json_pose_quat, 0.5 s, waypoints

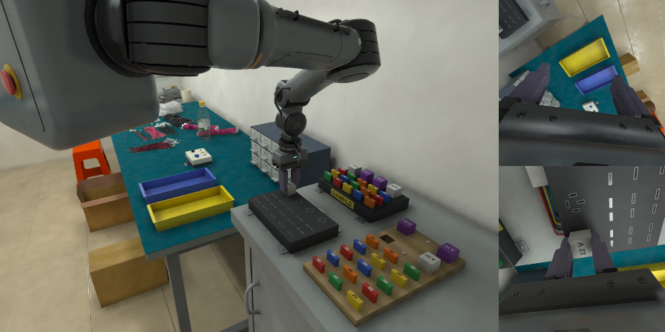R 504 -130 65, 0 0 -100, -91 42 0, 31. L 321 184 415, 0 0 -100, -42 91 0, 94. Base. Camera -226 -577 550, 69 57 -44, 62 -78 -3
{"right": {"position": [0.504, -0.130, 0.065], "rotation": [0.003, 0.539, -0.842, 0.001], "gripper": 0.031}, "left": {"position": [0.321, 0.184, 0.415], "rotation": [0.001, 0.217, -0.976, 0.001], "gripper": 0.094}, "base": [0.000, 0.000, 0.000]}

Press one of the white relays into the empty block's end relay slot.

{"right": {"position": [0.504, -0.130, 0.060], "rotation": [0.000, 0.539, -0.842, 0.002], "gripper": 0.000}, "left": {"position": [0.320, 0.184, 0.415], "rotation": [0.000, 0.217, -0.976, 0.001]}}
